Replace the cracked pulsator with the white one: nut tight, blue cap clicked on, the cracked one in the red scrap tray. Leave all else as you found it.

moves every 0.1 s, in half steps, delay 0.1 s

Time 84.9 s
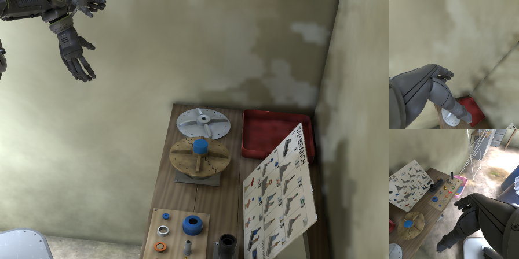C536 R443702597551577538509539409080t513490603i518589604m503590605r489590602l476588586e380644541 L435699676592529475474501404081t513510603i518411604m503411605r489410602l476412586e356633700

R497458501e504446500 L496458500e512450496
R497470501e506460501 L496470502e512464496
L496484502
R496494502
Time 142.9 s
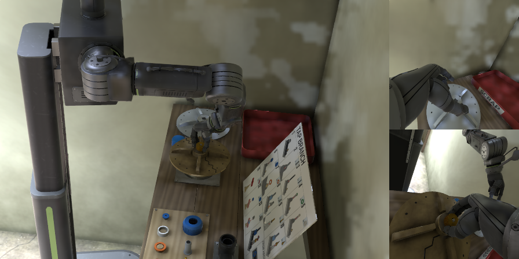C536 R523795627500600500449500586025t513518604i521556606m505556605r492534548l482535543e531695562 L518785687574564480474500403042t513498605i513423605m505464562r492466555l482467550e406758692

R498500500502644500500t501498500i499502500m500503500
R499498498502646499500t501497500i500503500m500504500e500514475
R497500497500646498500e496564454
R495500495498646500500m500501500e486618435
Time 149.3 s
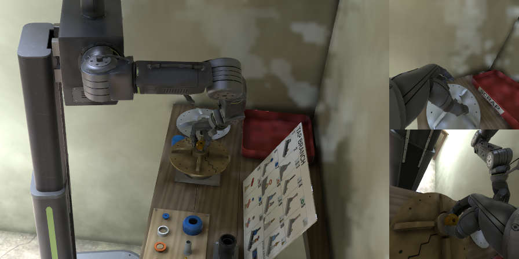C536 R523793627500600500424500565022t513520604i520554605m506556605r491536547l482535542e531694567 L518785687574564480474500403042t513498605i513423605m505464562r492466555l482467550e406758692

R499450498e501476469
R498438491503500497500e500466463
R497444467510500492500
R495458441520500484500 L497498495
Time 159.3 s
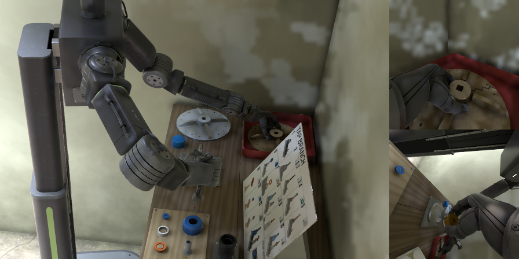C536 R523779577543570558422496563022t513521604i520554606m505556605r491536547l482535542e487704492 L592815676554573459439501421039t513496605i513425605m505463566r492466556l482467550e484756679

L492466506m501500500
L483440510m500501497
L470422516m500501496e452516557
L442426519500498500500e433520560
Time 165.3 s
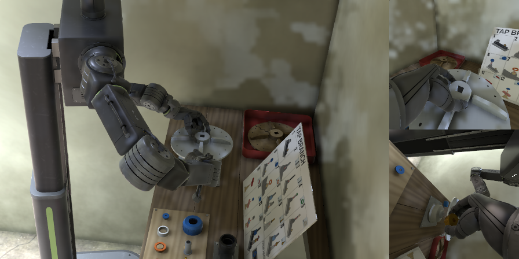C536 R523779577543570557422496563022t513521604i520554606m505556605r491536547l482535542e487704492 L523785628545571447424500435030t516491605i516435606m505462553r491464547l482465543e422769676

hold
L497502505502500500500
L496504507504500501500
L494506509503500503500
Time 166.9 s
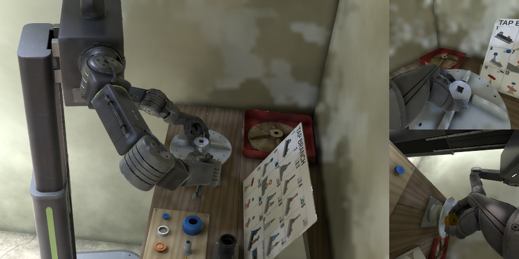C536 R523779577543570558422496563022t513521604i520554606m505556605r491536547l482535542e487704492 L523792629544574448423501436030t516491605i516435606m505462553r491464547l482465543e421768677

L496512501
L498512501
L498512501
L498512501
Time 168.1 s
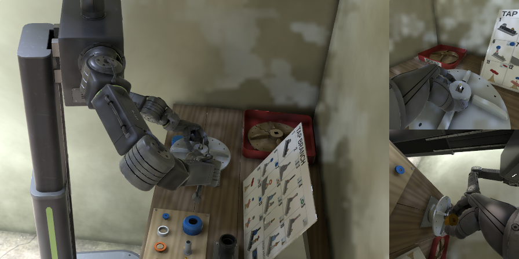C536 R523779577543570558422496563022t513521604i520554606m505556605r491536547l482535542e487704492 L523799629544573448423501436030t516491605i516435606m505462553r491464547l482465543e421768676

L498510501
hold
hold
hold
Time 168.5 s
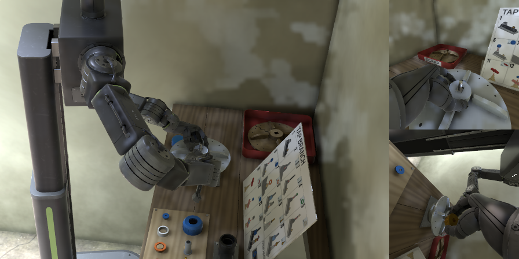C536 R523779577543570558422496563022t513521604i520554606m505556605r491536547l482535542e487704492 L523801629544573448423501436030t517491605i516435606m505462553r491464547l482465543e421768677

Lt501475495i500524493
L498500501t500491499i499508499
Lt500501500i500499500
Lt500501500i501499500
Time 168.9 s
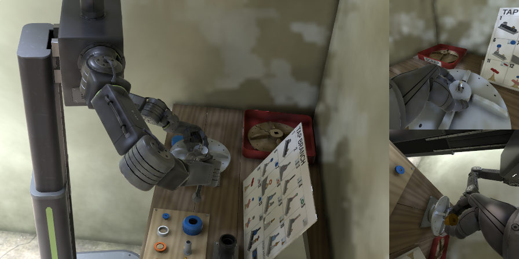C536 R523779577543570558422496563022t513521604i520554606m505556605r491536547l482535542e487704492 L523801629544573448423501436032t517492605i515434606m505462553r491464547l482465543e421768677

Lt500502500i501498500
Lt500502500i501498500
Lt499505500i500495500m500500501r500501501l500500501
Lt498505500i498492500m500501504r500501504l501502502
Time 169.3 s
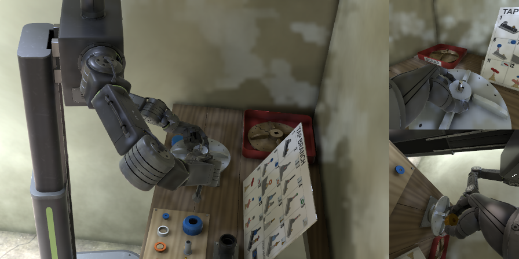C536 R523779577543570558422496563022t513521604i520554606m505556605r491536547l482535542e487704492 L523801629544574448423501436036t517495605i516431606m505462553r491464547l482465543e421768676

L497492503t497502500i497494500m500502506r500501503l500502504
L494472507t497502500i497495500m500501506r500501506l500501503
R496498507498500501500 L486454517498498500500m500500505
R497498522493500504500 L473450539499496498500m500500504l500500501
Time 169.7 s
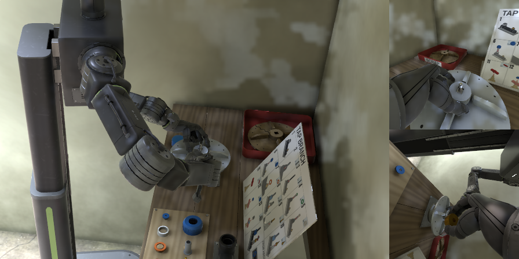C536 R523779577543570557422496563022t513521604i520554606m505556605r491536547l482535542e487704492 L522797629544573448423501436043t514499605i513423606m505464560r491466553l482467547e420768677

R498500543485500511500 L459458562497494497500t499500500r500500502l500500501
R501502568475500519500 L446474592495490495500e433460569
R503504587467500525500 L436488610492488492500l501500501e418444578
R504504599463500528500e624472594 L429496621492486492500l501500501e409430575
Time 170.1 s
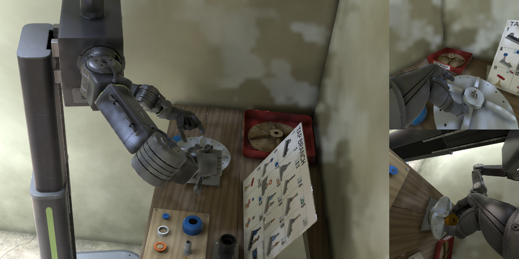C536 R523780586536579549423496563022t513521604i520554606m505556605r491536547l482535542e498702498 L514792642548571449427500432043t513499605i513423606m505464562r491466555l482467548e411762687

R503504601461500528500e622472610 L429508619492486492500l500500501e410424561
R501504601459500527500e614476627 L437530604495488495500l500500501
R501504603459502527500e605476641 L447552586497492495500l500500502
R501504603461502528500e591474648 L461562561
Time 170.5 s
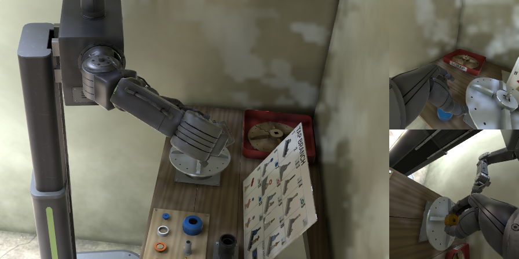C536 R523782602522593529423498563022t513521604i520554606m505556606r491536547l482535542e518698518 L504796660554567449431500427043t513499605i513423606m505464562r491466555l482467549e397751695

R503506601461502528500e575482655 L472556541
R504506599463500528500 L485536521
R501508593466500525500
R498512578475500519500
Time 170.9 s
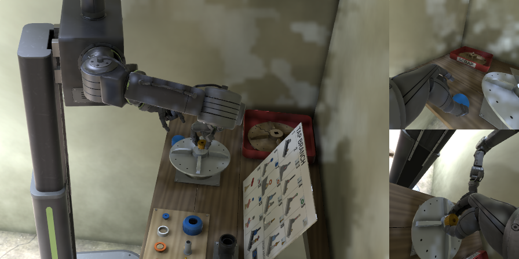C536 R524784618506600508423500564022t513521604i520554606m505556606r491536547l482535542e529696543 L501803665555567449432501427043t513499605i513423606m505464562r491466555l482467550e394750694

R499520559483500512500 L496500499
R498528543t500512497i499493497m500494498
R500530529
R498522518
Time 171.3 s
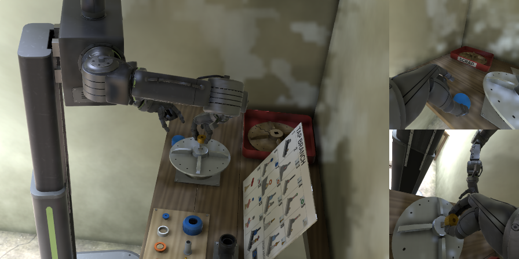C536 R523788626500600500423500564022t512521604i520554605m505556606r491536547l482535542e531701555 L501803666555567450432501427043t513499605i513423606m505464562r491466555l482467550e394750694

hold
hold
hold
hold
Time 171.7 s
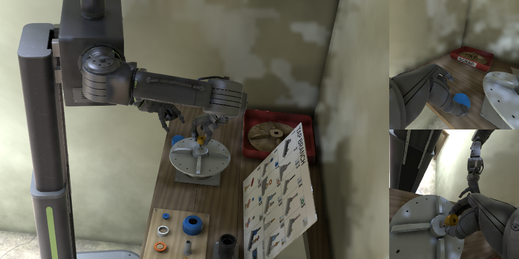C536 R523789628501600500423500564022t512521604i520554605m505556606r491536547l482535542e531702557 L501803666555567450432501427043t513499605i513423606m505464562r491466555l482467550e394750694

hold
hold
R499498496 L499500498
R499498494 L501500496
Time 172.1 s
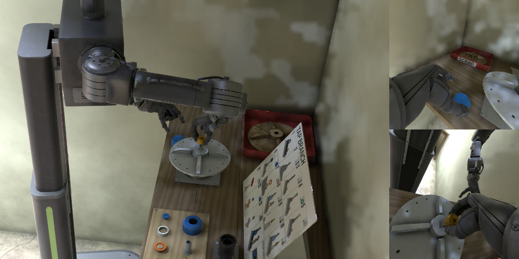C536 R524789627501600500423500564022t512521604i520554605m505556606r491536547l482535542e531702556 L501803665555567450432501427043t513499605i513423606m505464562r491466555l482467550e394750694

hold
hold
hold
hold
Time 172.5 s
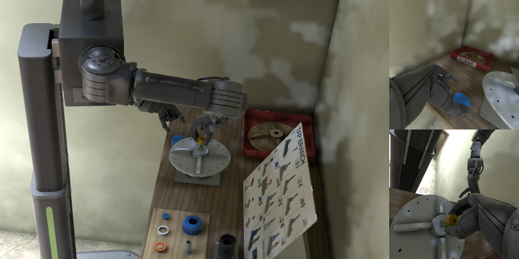C536 R524789627501600500423500564022t512521604i520554605m505556606r491536547l482535542e531702556 L502803665555567450432501427043t513499605i513423606m505464562r491466555l482467550e394750694

Re501490506
Re503472523
Re503458531
Re503454540
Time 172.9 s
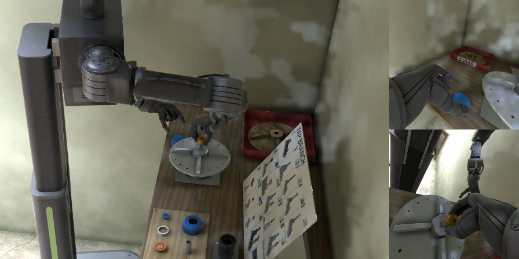C536 R524789627501600500423500564022t512521604i520554605m505556606r491536547l482535542e531698559 L502803665555567450432501427043t513499605i513423606m505464562r491466555l482467550e394750693

Re501458541 Le502502500
hold
Rt502513497i500494499
R499498498
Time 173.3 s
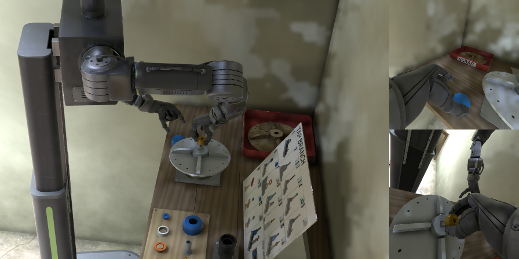C536 R524789627501600500423500564022t512521604i520554605m505556606r491536547l482535542e531693564 L502803665555567450432501427043t513499605i513423606m505464562r491466555l482467550e394750693

hold
hold
hold
hold
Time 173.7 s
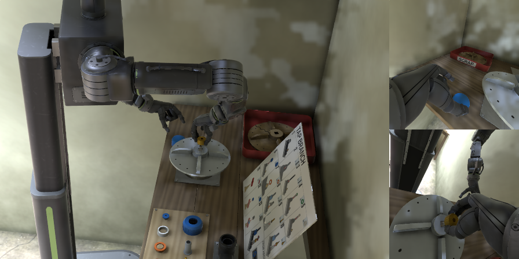C536 R524789627501600500423500564022t513521604i521554606m505556606r491536547l482535542e531693564 L502803665555567450432501427043t513499605i513423606m505464562r491466555l482467550e394750693

R496500499
R496502499
R496506499
R496508499e501514494
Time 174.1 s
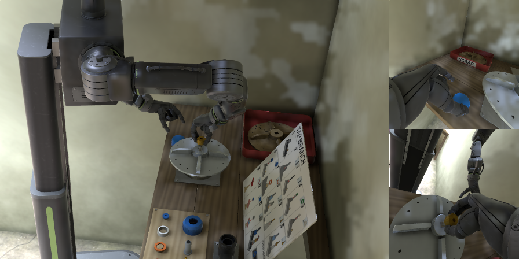C536 R523790627501600500423500564022t513521604i521554606m505556606r491536547l482535542e531693564 L501803665555567450432501427043t513499605i513423606m505464562r491466555l482467550e394750693

R498510500e500524492
R499512498
R499512498
R499512498e499520494
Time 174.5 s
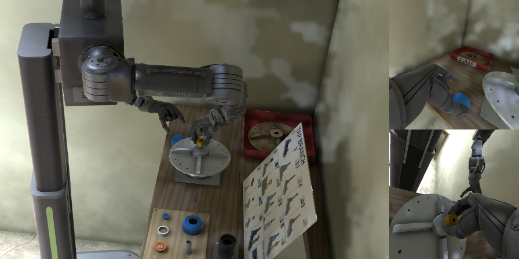C536 R523792627500600500423500564022t513521604i521554606m505556606r491536547l482535542e531697563 L502803665555567450432501427043t513499605i513423606m505464562r491466555l482467550e394750693

R498510500e499520494
R498512500e498522489
R498512500e498524489
R499512498
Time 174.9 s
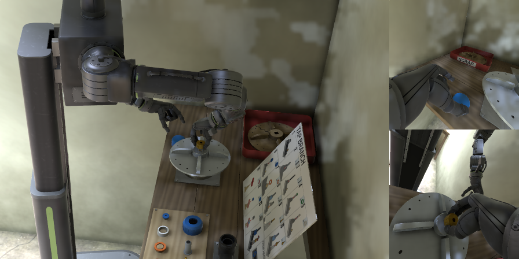C536 R523794627501600500423500564022t513521604i521554606m505556606r491536547l482535542e531700561 L501803665555567450432501427043t513499605i513423606m505464562r491466555l482467550e394750693

R499512498
R498510500e497520493
R498508500e499516498
Re499510498
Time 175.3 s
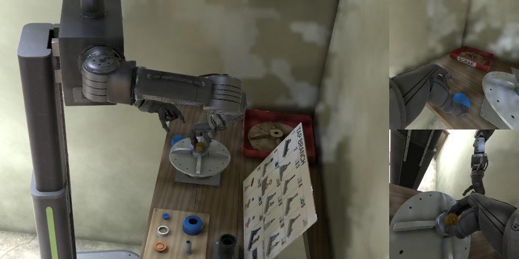C536 R523795627500600500423500564022t514521604i521554606m505556605r491536547l482535542e531703560 L501803665555567450432501427043t513499605i513423606m505464562r491466555l482467550e394750693

R498498500
hold
hold
hold
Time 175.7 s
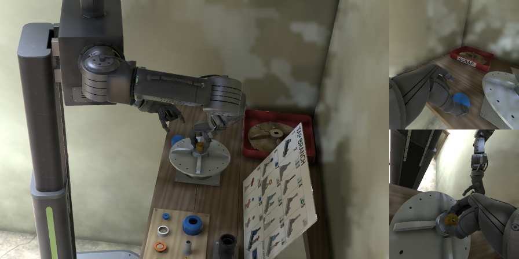C536 R523795627500600500423500564022t514521604i521554606m505556605r491536547l482535542e531703560 L502803665555567450432501427043t513499605i513423606m505464562r491466555l482467550e395750693

Ri498493498
hold
R498500500500510500500
R500500500500546500500
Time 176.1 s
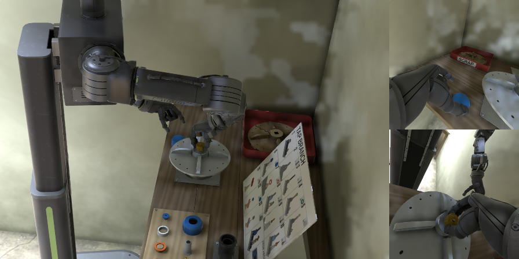C536 R523795627501600500424500565022t514521604i521554606m505556605r491536547l482535542e531703560 L501803665555567450432501427043t513499605i513423606m505464562r491466555l482467550e394750693

R500502500500586500500
R498502500500614500500
R498500500501624502500
R500500500503618503500t501512497i498494498m500495499e500448525
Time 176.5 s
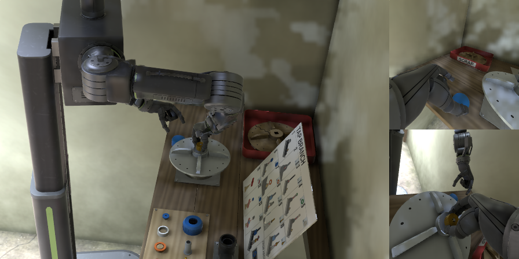C536 R523795627500600500468500595022t513520604i521553605m505555605r491536547l482535542e531695559 L501803665555567450432501427043t513499605i513423606m505464562r491466555l482467550e394750693

R500500498502610500500e500476516 Le500502502
R500500498500608500500e499512494
R500500498498614500500i499496499m500497499e498556465
R499502498498622500500e491604440
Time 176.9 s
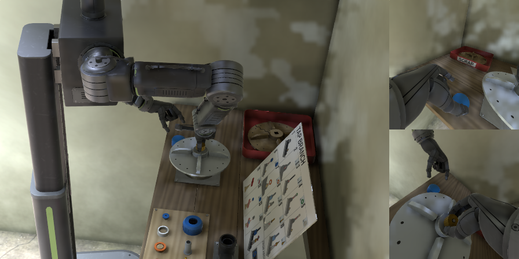C536 R523795628500600502530498595022t513518604i520553605m505554605r491536547l482535542e531694559 L501803665555567450432501427043t513499605i513423606m505464562r491466555l482467550e394750693

R499502496496626501500e479640440
R497502493496628501500
R497502493498630501500t503514497i500497499e474618515
R497502495498606500500t502507498i500498499m500498499e488558551
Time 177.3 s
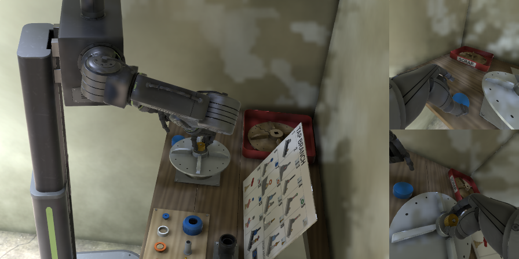C536 R524795627500600501586500552022t513520604i520554605m505556606r491536547l482535542e528715553 L502803665555567450432501427043t513499605i513423606m505464562r491466555l482467550e395750693

R497500497498554500500t499499500i500498500m500499500
R496498499500486500500t499497500i499499500m500499500e510468510
R497498497500424500500t499497501i499500500m500501500e510454467
R495498497500384500500t500497500i499501499e505454433
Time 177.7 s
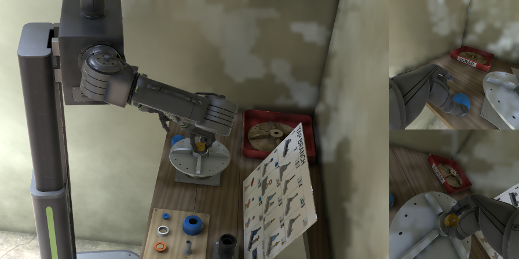C536 R524795627500600500590500544026t512518604i520555606m505557606r491536547l482535542e529714556 L502803665555567449432500427043t513499605i513423606m505464562r491466555l482467550e395750693

R495498495500362500500t500497500i500502500m500502500e502450429
R495498497502354500500i500502500m500503500e506436458
R496498499502352500500t501500500i500502500
R498496500504354501500t500501500
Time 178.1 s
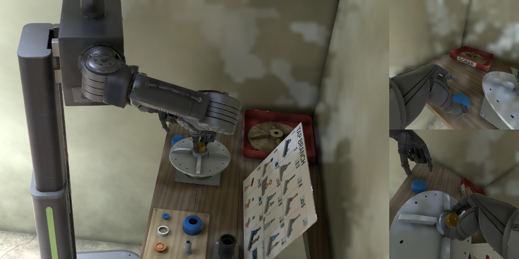C536 R523796627500600499532501595031t512515604i520558606m505560606r491536547l482535542e530704549 L501803665555567450432501427043t513499605i513423606m505464562r491466555l482467550e394750693

R501494502504356501500
R502492499502358500500t501505500i500495500m500494499r500498509l501498508e504432606
R500494498500356500500t501506500e499478592
R500498490496376499500t501501500i500495500m500494500e498510563
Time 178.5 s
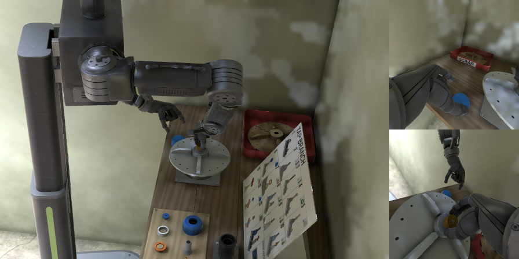C536 R523795628500600502454498589027t514516605i520555605m505556605r492534553l483533548e531692564 L502803665555567450432501427043t513499605i513423606m505464562r491466555l482467550e394750693

R502500490494432501500t499504499i500500499m500500499r500500502e499516533
R501500494496500501500t499508499i500498499m500499499r500500499l500500499e499504494
R499500498498568500500t500512498i499495498m500496498r500500497l500500498e502498464
R497500497500612500500t500509498m500496499
